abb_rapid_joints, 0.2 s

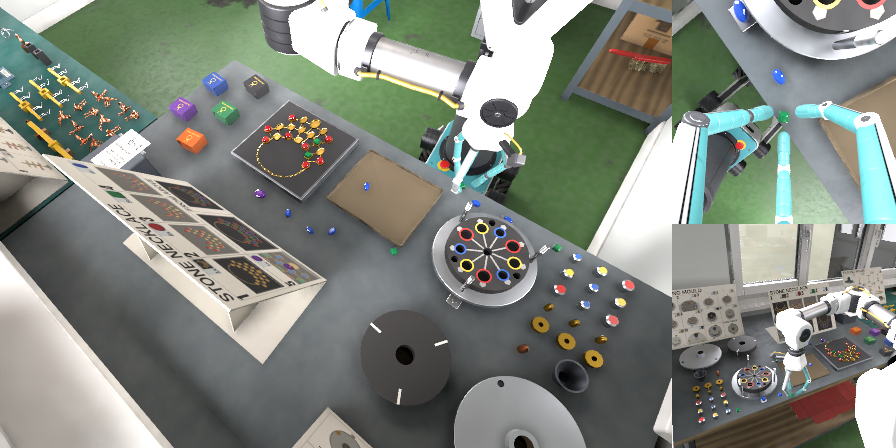R joints 105 20 -93 114 -89 87 -17, 407 44 24, 0 0 -100, 34 -94 0, 30, tips 0 -21 200, 19 11 199, -18 10 200. Torso joints 187. Base. Camera 898 60 668, -37 -29 -88, -51 86 -7
MoveAbsJ [104.8,20.4,-93.0,113.7,-89.4,87.4,-16.7], vmax, fine, tool0;
g_MoveTo 30.0;
Set_thumb [0.0,-21.1,199.5];
Set_index [19.0,10.9,199.5];
Set_middle [-18.4,10.4,199.7];
Set_torso [186.8];
Set_base [0.0,0.0,0.0];

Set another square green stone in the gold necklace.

MoveAbsJ [103.7,20.3,-93.9,113.7,-90.8,86.7,-16.6], vmax, fine, tool0;
g_MoveTo 21.5;
Set_thumb [0.0,-16.3,199.5];
Set_index [15.1,9.0,199.5];
Set_middle [-13.6,7.5,199.7];
Set_base [-0.1,-0.1,0.0];
